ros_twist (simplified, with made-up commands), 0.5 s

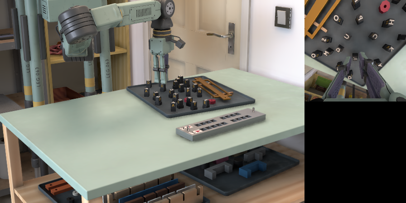R 412 252 58, 0 0 -100, 60 -80 0, 22. Base. Camera 2009 -460 534, -88 37 -31, 39 92 -2

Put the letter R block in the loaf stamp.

twist: {linear: {x: 0.000, y: 0.000, z: -0.029}, angular: {x: 0.00, y: 0.00, z: 0.00}}
gripper: {position: 0.009}
cmd_vel: {linear: {x: 0.000, y: 0.000}, angular: {z: 0.000}}
